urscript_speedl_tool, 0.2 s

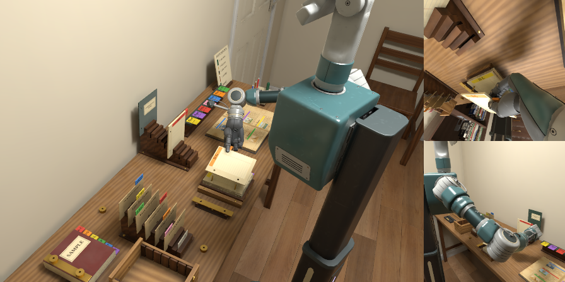R 136 842 1061, -11 9 -99, 7 99 8, 1, tips 15 38 124, 23 53 126, 6 54 124, -10 43 56, -22 41 51. Base. Camera 955, 6 60 80, 100 -9 0

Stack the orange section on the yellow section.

speedl(in_tool([0.002, 0.004, 0.001, 0.02, 0.02, 0.00]), a=5)
rq_move(255)
set_thumb([0.000, 0.000, 0.000])
set_index([0.000, 0.000, 0.000])
set_middle([0.000, 0.000, 0.000])
set_ring([0.000, 0.000, 0.000])
set_little([0.000, 0.000, 0.000])
set_base([0.000, 0.000, 0.00])
